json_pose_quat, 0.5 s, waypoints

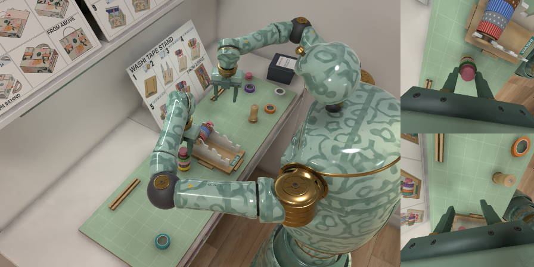R 502 -179 142, -1 0 -100, -92 -39 0, 60. L 506 106 116, 0 -1 -100, -99 -17 0, 38. Base. Camera 36 753 1048, 36 -58 -73, -85 -53 0
{"right": {"position": [0.502, -0.179, 0.142], "rotation": [0.002, 0.835, -0.550, -0.002], "gripper": 0.060}, "left": {"position": [0.506, 0.106, 0.116], "rotation": [0.004, 0.765, -0.644, 0.001], "gripper": 0.038}, "base": [0.000, 0.000, 0.000]}

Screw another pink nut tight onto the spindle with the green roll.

{"right": {"position": [0.502, -0.178, 0.142], "rotation": [0.002, 0.835, -0.550, -0.003]}, "left": {"position": [0.506, 0.106, 0.115], "rotation": [0.001, 0.763, -0.646, 0.001], "gripper": 0.000}}
